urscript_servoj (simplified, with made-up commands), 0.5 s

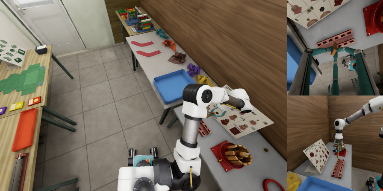R joints 134 3 108 107 55 64 -63, 420 -590 222, 0 0 -100, -85 52 0, 6, tips 0 -15 199, 7 3 198, -3 4 198. Torso joints 292. Base. Camera 119 -10 1046, 52 -1 -85, -3 -100 0
servoj([2.3333, 0.0502, 1.8872, 1.8617, 0.9564, 1.1104, -1.1046])
rq_move(247)
set_thumb([0.000, -0.015, 0.199])
set_index([0.007, 0.003, 0.198])
set_middle([-0.003, 0.004, 0.198])
set_torso([0.292])
set_base([0.000, 0.000, 0.0000])

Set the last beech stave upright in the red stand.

servoj([2.4833, 0.1475, 1.8676, 1.9700, 0.8444, 0.9707, -1.6262])
rq_move(248)
set_thumb([0.000, 0.005, 0.192])
set_index([0.002, -0.008, 0.194])
set_middle([0.002, -0.012, 0.193])
set_base([0.000, 0.000, 0.0001])
